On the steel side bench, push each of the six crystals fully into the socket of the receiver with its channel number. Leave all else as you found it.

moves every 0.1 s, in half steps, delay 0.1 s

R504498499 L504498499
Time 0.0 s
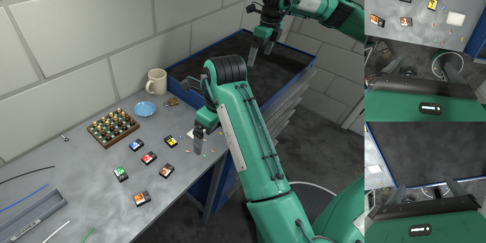C546 R576605437500600500570500572110e654576481 L525618350501600500570500571110e556601271

R504494501 L504494499
R504482501e497486497 L502482501e497486505
R502468499e497472497 L502466501e497472505
R504456499e497460497 L504454499e497462505
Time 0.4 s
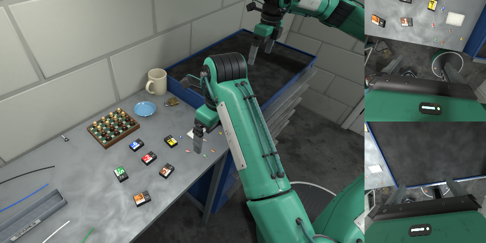C546 R575601437500600500570500571110e654572481 L525614350501600500570499571110e556598272

R504450499e497456497 L504448499e496462507
R504450501e497456497 L504450499e496460507
R502452501e497458497 L504454501e497458505
R502456499e497460497 L502456501e499460502
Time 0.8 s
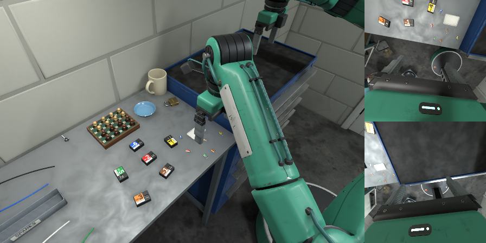C546 R576591438500600500570500571110e654562481 L525604350501600500570499571110e556589272

R504456499e497458497 L502454499e499460502
R504460499e498462499 L504458499e499462502
R504458499e498460499 L504456499e499460502
R504454499e497456497 L504454501e499456502
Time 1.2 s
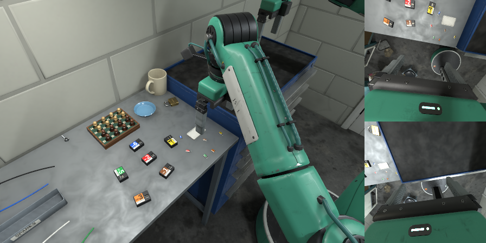C546 R576583437500600500570500571110e654556481 L525596350501600500570499571110e556582272

R504456501e497460497 L504456499e499458502
R504468501e498468499 L504466499e500464500
R504484501e498482501 Le500476500
hold
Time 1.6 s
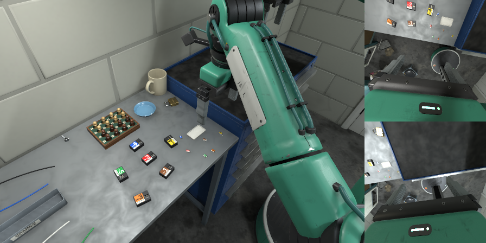C546 R576575437500600500570500572110e655547481 L525588350501600500570500571110e556573272

L502498501
R502496499
hold
L504496499500500500460
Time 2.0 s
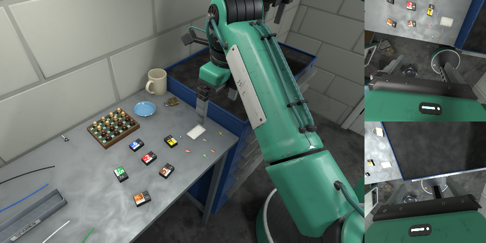C546 R575575437500600500570500571110e654546481 L525589350501600500570499571110e556572272

L505510505495500497460e491498515
L504530514489498490460e487494520
L503554526480496480460e475486539
L503576536472496472460e465486563
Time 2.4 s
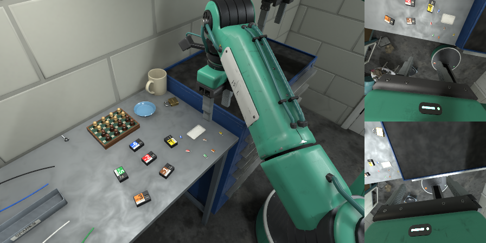C546 R576575437500600500570500571110e654546481 L525593352506600494569500572052e555571273

L504588540469496469475e462490576
L506590538469496469500e463492582
L507586535471496468500e465496590
L505584536472494470500e469502595
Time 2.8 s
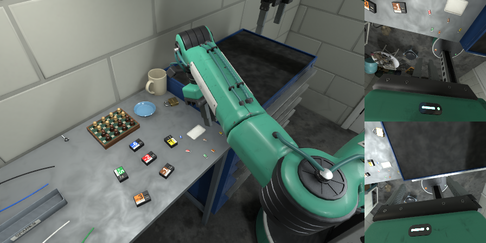C546 R575575438500600500570500571110e654546481 L526613361531591473567500574016e547568288

L505584536472496470500e473504602
L505584536474496470500e478508607
L505584536474496472500e484512616
L507582533476496471500e490514629
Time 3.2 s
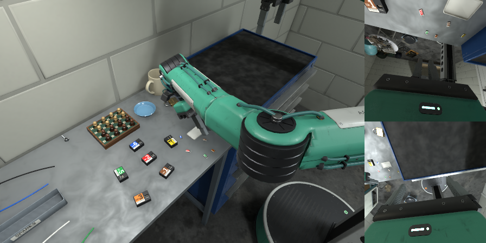C546 R575575437500600500570500571110e654546481 L526634369554571455564500577016e540570315

L508574529479496474500e499516624
L508564523482498480500e508520612
L507544513489500488500e509516582
L505522505495500495500e508512546
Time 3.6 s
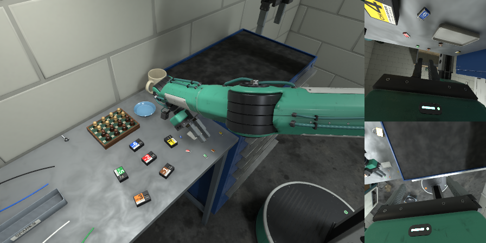C546 R575575438500600500570500571110e654546481 L527648374565555448563500578016e540572334

L506508498e503510520
Le501508512
hold
hold
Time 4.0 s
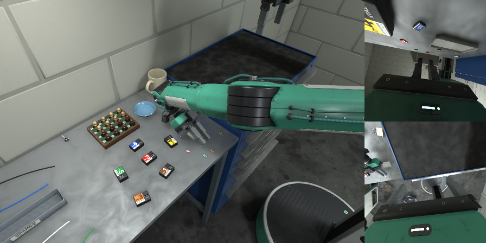C546 R576575437500600500570500571110e654546481 L527650374566553447563500578016e541573339

hold
hold
hold
R504498499
hold
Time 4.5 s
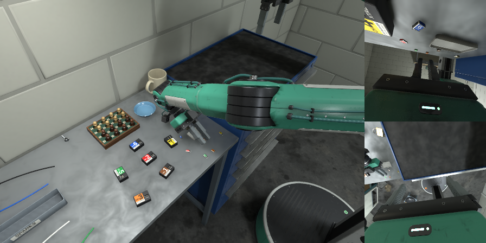C546 R576575437500600500570500571110e654546481 L527650374566554447563500578016e541573339

L504496499
L506494498
hold
hold
hold
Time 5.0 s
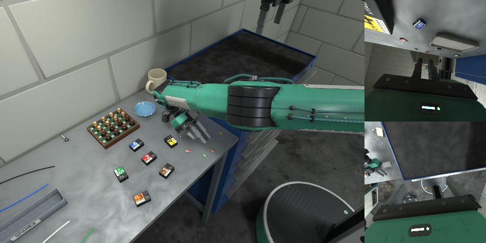C546 R576575437500600500570500571110e654546481 L528650374566554447563500578016e541573338

L521512494499508498500
L536526489499514498500
L533524483
L523516484500504500500
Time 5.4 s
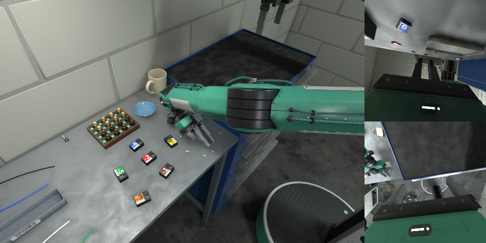C546 R576575437500600500570500571110e654546481 L533654372563553443567499574016e541574336

L517510485
L512508491
L507506496
L506504500
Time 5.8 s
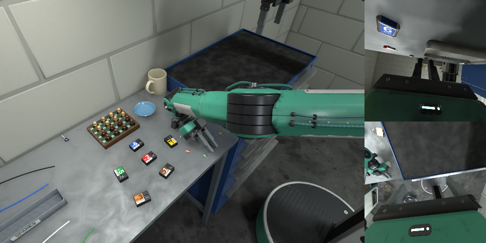C546 R576575437500600500570500571110e654546481 L535656370563553442568499573016e541574334

hold
hold
hold
L502496501500498500500
L501494502
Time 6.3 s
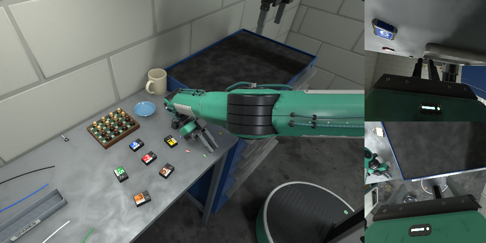C546 R576575437500600500570500571110e654546481 L535657370563552443568499574016e541575334

L501494502
hold
L504500499
L504504499498500501500
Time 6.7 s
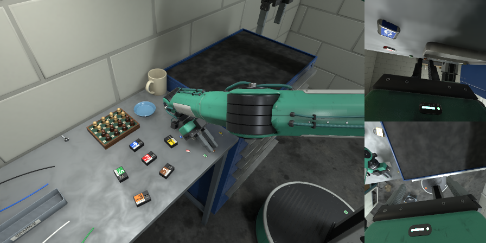C546 R576575437500600500570500571110e654546481 L535656370563553443567499574016e541575335

hold
hold
hold
L502500499501500502497
hold
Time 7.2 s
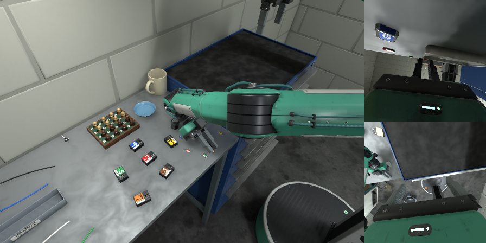C546 R576575437500600500570500571110e654546481 L535657370563552442567500574016e541575335

hold
L502500499500498500497
hold
hold
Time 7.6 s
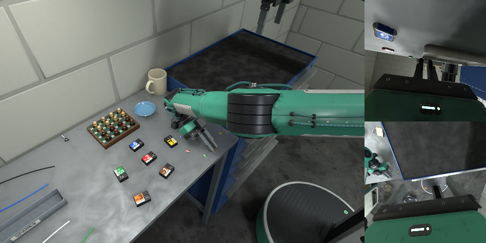C546 R576575437500600500570500571110e654546481 L535657371563552443567500574011e541575335

L501500498501500502497
hold
hold
hold
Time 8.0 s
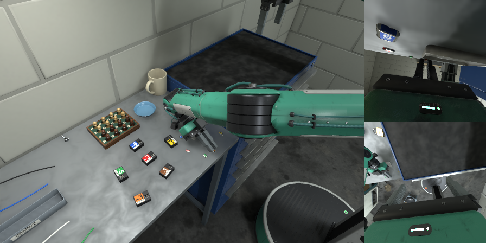C546 R576575437500600500570500571110e654546481 L535657371564552443567500574010e541575335

L490488486508504508500e496480486
L474478472517506518500e494456454
L450470451531508531500
L432470435542512543500
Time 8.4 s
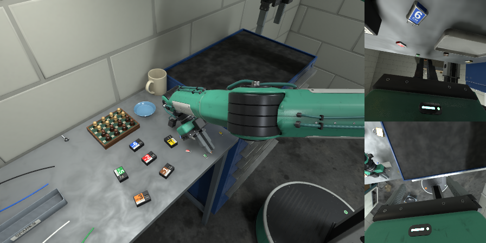C546 R575575438500600500570500572110e654546481 L528653365554567448570500572010e540567323

L423472427549514547500
L421476425551514547500e532468345
L419482428553512546500e545486348
L418484430555514544500
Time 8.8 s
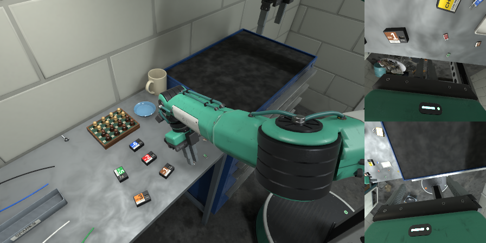C546 R576575437500600500570500571110e655546481 L513649351525593472576499565010e544560297

L418488430554514542500
L420490432554514540500
L423492433555514537500
L426494437554512534500
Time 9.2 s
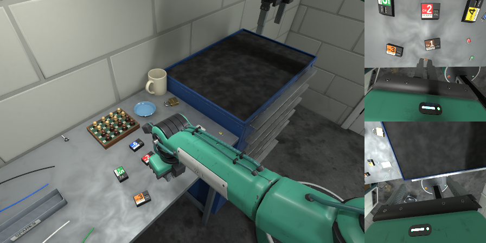C546 R576575437500600500570500571110e655546481 L495647336493599511583499556010e559565267

L434496445547510529500
L448500458539508523500
L466502474524506514500
L484504488512502507500
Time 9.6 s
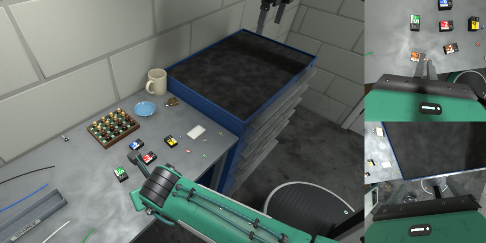C546 R575575437500600500570500571110e655546481 L481647324476587544587499549010e570569254

L497500497
hold
hold
hold
hold
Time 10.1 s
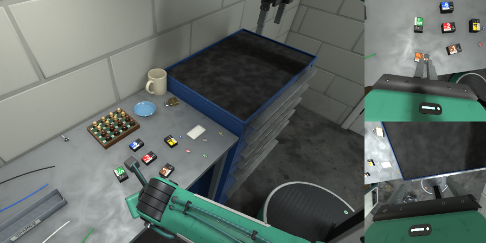C546 R575575437500600500570500572110e655546481 L480647323475585546587499549010e570569254

hold
hold
L503498503
L503498505
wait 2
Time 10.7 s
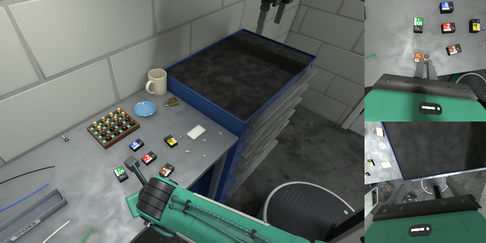C546 R576575437500600500570500571110e655546481 L480648324476586546587498549010e570569254

hold
L505508505
L506516509500498500500
L506514507
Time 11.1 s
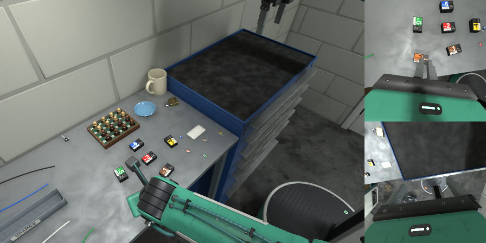C546 R576575437500600500570500571110e655546481 L480650325475586546587498550010e569569255

L503508503
hold
hold
hold
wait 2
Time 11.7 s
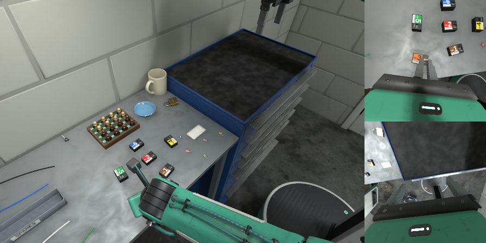C546 R575575437500600500570500571110e655546481 L480651325475586545586498550010e569569255

hold
hold
L504496499
hold
L504496499
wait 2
L502500501498490501496
L502502501498482501500
L502504501
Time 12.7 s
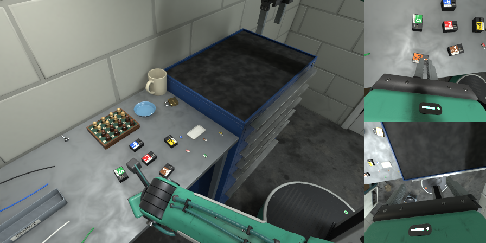C546 R575575437500600500570500571110e655546481 L480651325474586544585499553009e569569255

L502504499
L502504499500502500500
L504502499500506500500
L504504499500510500500
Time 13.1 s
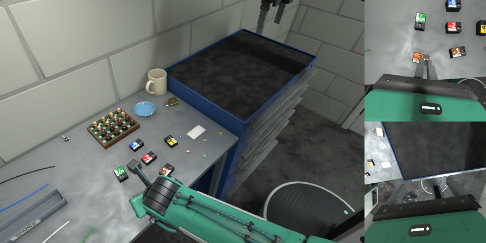C546 R576575437500600500570500571110e655546481 L480653325472586543583499556009e569569255

L504504499500514500500
L503504497498516501500
L503502497498514501500
hold
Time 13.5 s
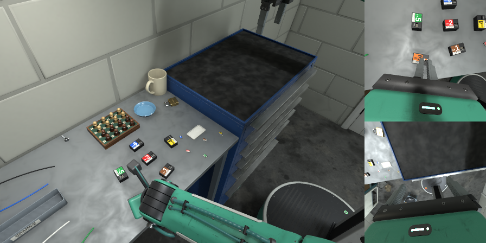C546 R576575437500600500570500571110e655546481 L480653325476585546588499548009e568568256

L504502499
hold
hold
hold
L505502497485496491500
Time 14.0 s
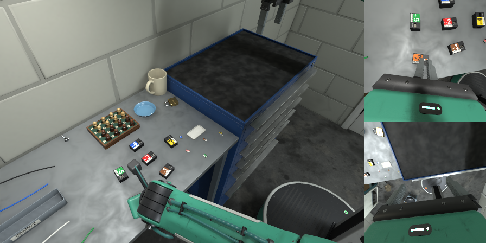C546 R576575437500600500570500571110e654546481 L480653325477585546589499546009e567568257

L505502495473492484500
L503500497466490482500
L505500497466488482500e462486543
L505502497466490482500
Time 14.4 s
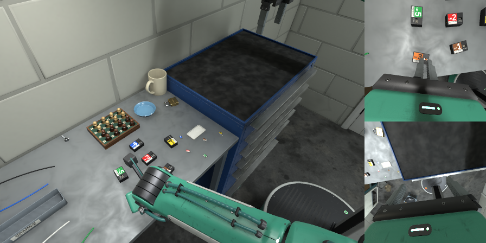C546 R576575437500600500570500571110e654546481 L480653325484594529586499551009e562567263

L505504497468494479500
L505508495468498479500
L503510497468500481500
L503510497478500487500
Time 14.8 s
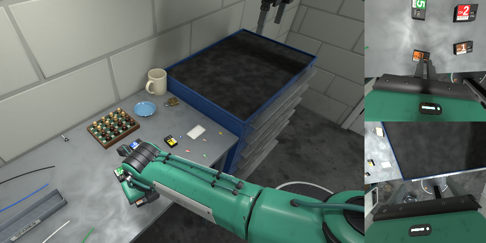C546 R576575437500600500570500571110e654546481 L481653324496600509584499554009e556565271

hold
hold
L505502497500500500510
L505496497500500500506
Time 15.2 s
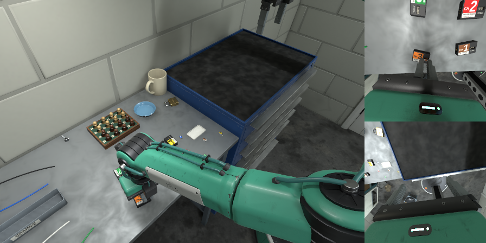C546 R576575437500600500570500571110e654546481 L481654324501600500584499554010e553565276

L503486497
L505472503498500499500
L518470514493498496500
L530472529485498491500
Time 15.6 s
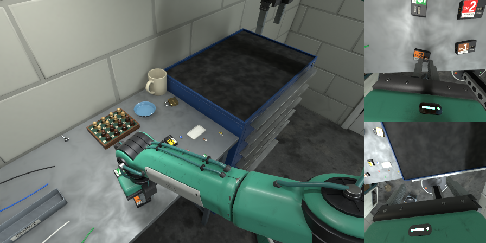C546 R575575437500600500570500571110e655546481 L481652324502600499584499555016e553564275

L548478552473496484500e470480561
L564486572465496476500
L573490582460496473500
L577494581458494472500e462510615
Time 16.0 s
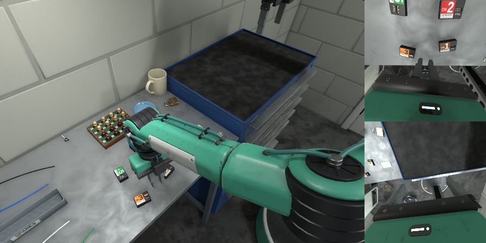C546 R576575437500600500570500571110e655546481 L492647337516596479582499557016e546561291

L576496579460494473500e467516620
L576502579460494471500
L577504581460494471500
L577506581461494471500e491532643
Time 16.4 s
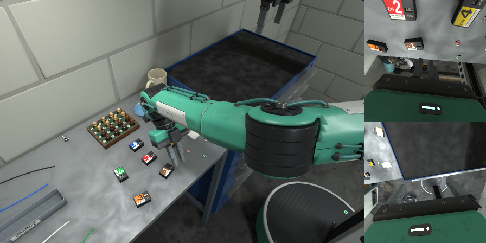C546 R576575437500600500570500571110e655546481 L508648355537580452579500561016e540565317

L567508569466496474500e502532628
L557508553474496480500e507536597
L539508529484498488500
L521506509492498494500
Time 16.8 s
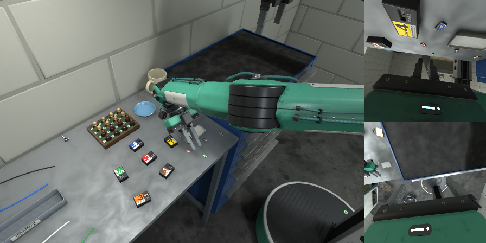C546 R576575438500600500570500571110e654546481 L520650368550561438578500563016e540569335

L510502499
hold
hold
hold
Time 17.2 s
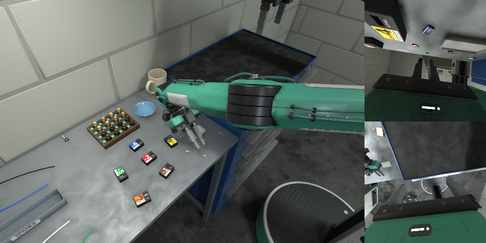C546 R576575437500600500570500571110e654546481 L522651369552557436577500564016e541571338

hold
hold
hold
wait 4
L511508493
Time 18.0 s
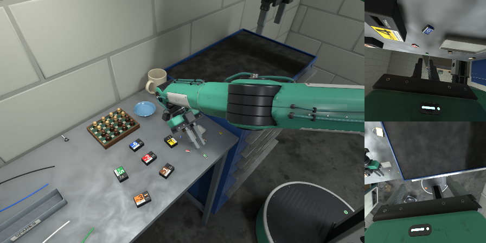C546 R576575437500600500570500571110e654546481 L522651369552557436577500564016e541571338

L520518489499500498500
L523518484
L518514483
L514510484
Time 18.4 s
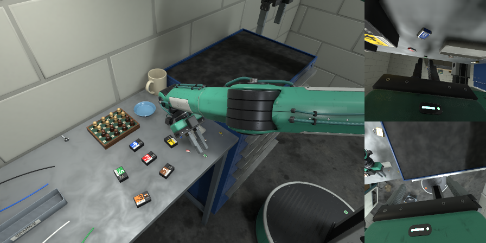C546 R575575437500600500570500571110e654546481 L526655366553556436577499563016e540573334

L512508489
L507506494
L504504499
L504502499
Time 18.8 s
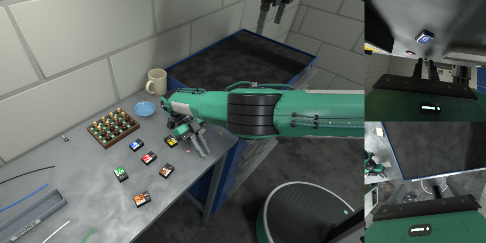C546 R576575437500600500570500571110e654546481 L527657364553556436577500564015e540574333

hold
hold
L504500499500498500497
hold
L504498499501500502500
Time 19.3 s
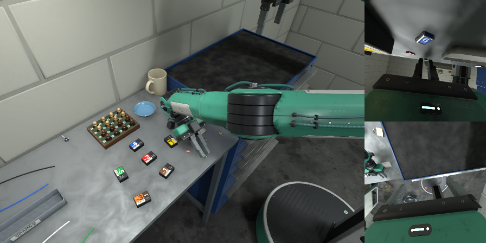C546 R576575437500600500570500571110e654546481 L527657365553556437577499564013e540574333

hold
L502498499500500500497
hold
hold
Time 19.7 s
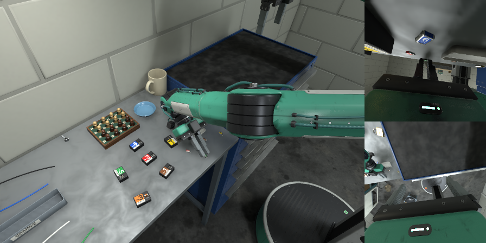C546 R576575437500600500570500571110e654546481 L527657365553556437577499564010e540574333

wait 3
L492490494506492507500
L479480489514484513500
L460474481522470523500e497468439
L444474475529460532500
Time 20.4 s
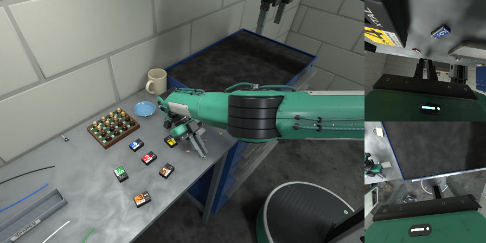C546 R575575437500600500570500571110e654546481 L523655363554564445571500570010e540569324

L433476472531454540500
L431480474528452544500
L432482476524450545500
L430484477520450546500
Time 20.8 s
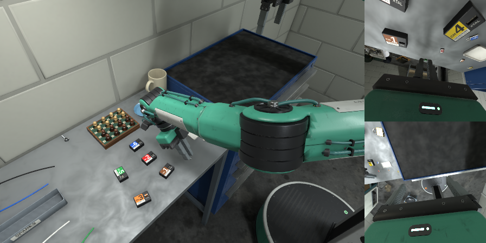C546 R576575437500600500570500571110e655546481 L508650357544587479542500591010e543564302

L430486477515452550500e518484433
L430488477509452551500
L428488477505450552500
L426488476501450551500
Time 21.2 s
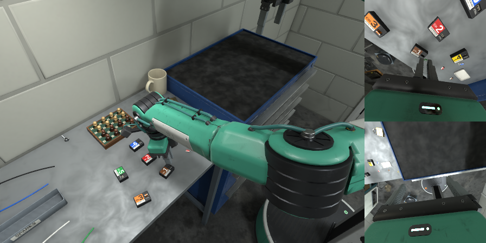C546 R576575437500600500570500571110e655546481 L492648352512599498506501600010e547561288

L426490476495452551500
L426492478491452552500
L426494478486452551500
L426494478481452548500
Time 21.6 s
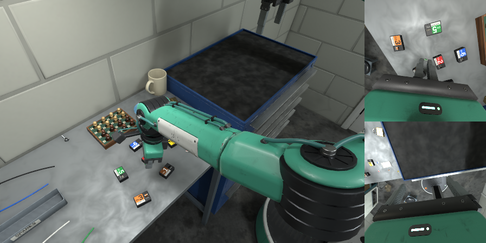C546 R576575437500600500570500571110e655546481 L475646347476597492469500595010e548560287

L435496480479458540500
L448500484481466532500
L468502488487478520500e485518545
L486502493492488510500e492518527
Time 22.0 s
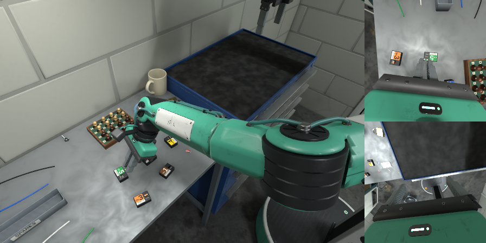C546 R575575438500600500570500571110e655546481 L462647343457585470443500582010e544562297

L499500496495496505500
hold
hold
hold
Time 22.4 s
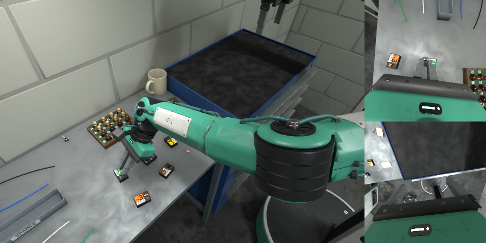C546 R576575437500600500570500571110e655546481 L460647342455583466440501580010e544563298

hold
hold
hold
L503510503500494500500
L504522507500490500500
